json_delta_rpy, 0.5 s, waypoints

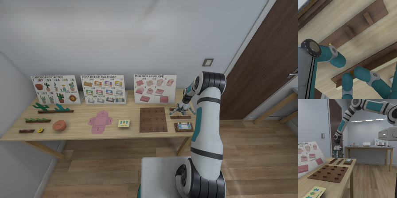R 624 -141 59, 1 0 -100, 100 -1 1, 20, tips 0 -18 133, 113 -37 129, 11 15 133, -11 15 133, -110 -36 132. Base. Camera 21 184 936, 66 -2 -75, -3 -100 0

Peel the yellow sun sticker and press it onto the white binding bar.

{"arm": {"position": {"x": -101.7, "y": -2.1, "z": -2.5}, "rotation": {"roll": 0.0, "pitch": 0.2, "yaw": 0.0}, "grip": 0.12, "thumb": {"thumb_x": 0.0, "thumb_y": 0.1, "thumb_z": 0.0}, "index": {"index_x": -0.2, "index_y": 0.0, "index_z": 0.2}, "middle": {"middle_x": -1.0, "middle_y": -1.0, "middle_z": 0.0}, "ring": {"ring_x": 0.3, "ring_y": 0.1, "ring_z": 0.0}, "little": {"little_x": -3.6, "little_y": -1.3, "little_z": -3.6}}, "base": {"forward": 0.1, "left": -0.1, "turn_left": 0.0}}
